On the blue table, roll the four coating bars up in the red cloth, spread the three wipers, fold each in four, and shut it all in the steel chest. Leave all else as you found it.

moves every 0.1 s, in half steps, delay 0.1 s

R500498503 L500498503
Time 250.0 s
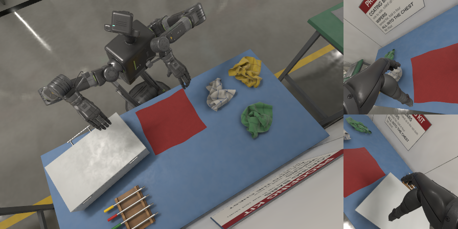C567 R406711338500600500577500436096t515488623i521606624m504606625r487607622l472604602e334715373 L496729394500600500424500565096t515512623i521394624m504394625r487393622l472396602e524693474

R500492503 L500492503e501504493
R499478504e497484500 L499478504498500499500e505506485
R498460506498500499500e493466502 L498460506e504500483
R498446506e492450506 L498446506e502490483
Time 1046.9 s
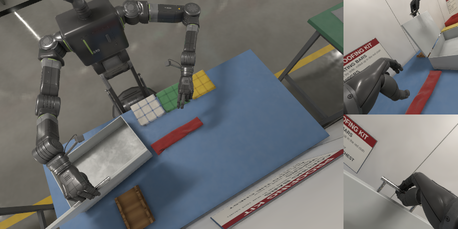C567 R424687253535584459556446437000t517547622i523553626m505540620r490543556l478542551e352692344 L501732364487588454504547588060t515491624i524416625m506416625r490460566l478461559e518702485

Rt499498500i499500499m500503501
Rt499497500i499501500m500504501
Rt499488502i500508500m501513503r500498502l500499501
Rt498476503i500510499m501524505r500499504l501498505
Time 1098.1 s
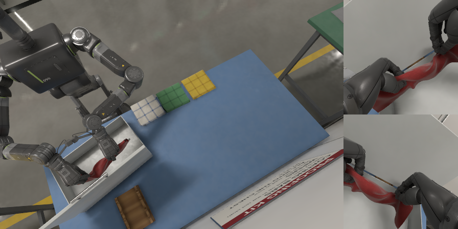C567 R384741271521598497561485422000t517540625i523550626m506549627r490543556l478542551e283716305 L411747294498598481442514580000t517463625i524449626m507451626r490457556l478458551e440713391

R494520482495500496500 L495516485494500498500
R499522486495500496500 L499520486495500496500
R502524489495500496500 L503522487495500496500
R504528490497500497500 L504524490494500498500
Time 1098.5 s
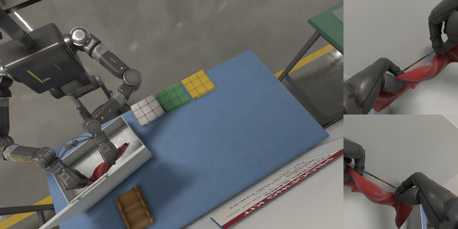C567 R384747267523597494560481423000t517540625i523550626m506549627r490543556l478542551e281719306 L411752291501598478442518579000t517463625i524449626m507451626r490457556l478458551e438716389

R504528490497500497500 L505526491494500498500
R505528491495500496500 L504526493495500496500e494510498
R504528493495500496500 L504526493495500496500e494508498
R504528495 L502526494
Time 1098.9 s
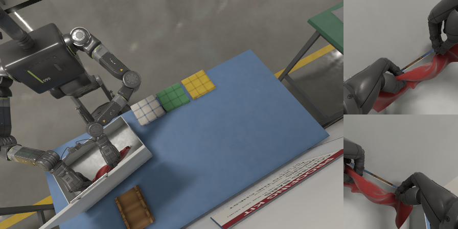C567 R385753265525596492560478423000t517540625i523550626m506549627r490543556l478542551e282722308 L412758288503597475443522579000t517463625i524449626m507451626r490457556l478458551e436718389

R504528495497500497500 L504526495
R503532497 L503528497497500500500
R503530497497500497500 L503526497496500499500
R503530497 L501528498
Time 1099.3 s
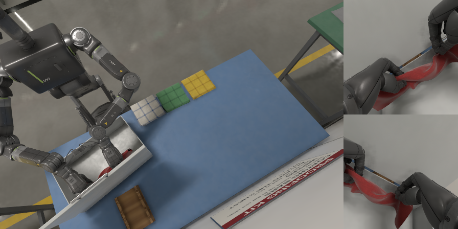C567 R386760263527596491560476423000t517540625i523550626m506549627r490543556l478542551e282725309 L413765287504596474443523578000t517463625i524449626m507451626r490457556l478458551e435722389

R503530500496500499500 L504526498497500497500
R503530500 L504528498
R503528500498500499500e506508505 L503526500
R501518498e504502501 L502514501497500500500
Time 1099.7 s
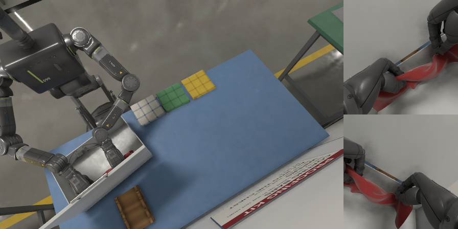C567 R387767263527596489560475424000t517540625i523550626m506549627r490543556l478542551e283728311 L414772286505596473443525578000t517463625i524449626m507451626r490457556l478458551e433725390

hold
hold
hold
L499494502
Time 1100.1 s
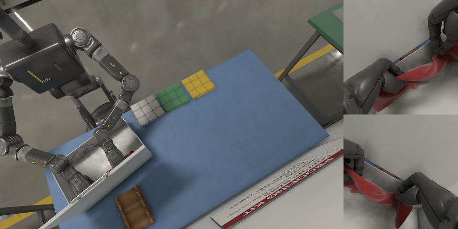C567 R387767262527596489559474424000t517540625i523550626m506549627r490543556l478542551e283728311 L414772286505596472443526578000t517463625i524449626m507451626r490457556l478458551e433726390

hold
hold
hold
R499506504 L499502504
R499514504 L499512504
